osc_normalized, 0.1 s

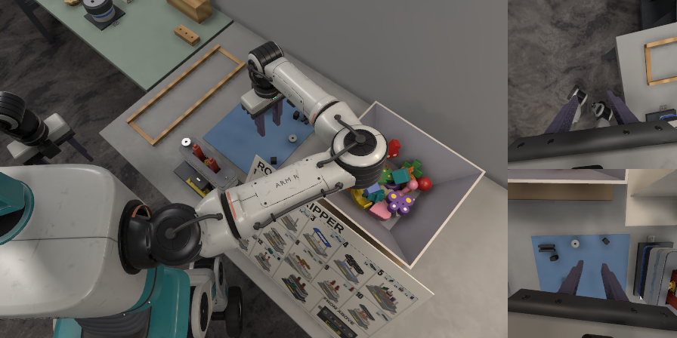R 424 -388 102, 0 0 -100, -59 80 0, 44. L 319 140 119, 0 0 -100, 67 -74 0, 70. Base. Camera -83 -388 900, 42 5 -90, -2 -100 -7

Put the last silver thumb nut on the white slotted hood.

[-0.002, -0.091, -0.046, 0.011, -0.006, 0.201, 0.32, 0.000, 0.000, 0.000, 0.000, 0.000, 0.000, -0.09, 0.000, 0.000, 0.000]
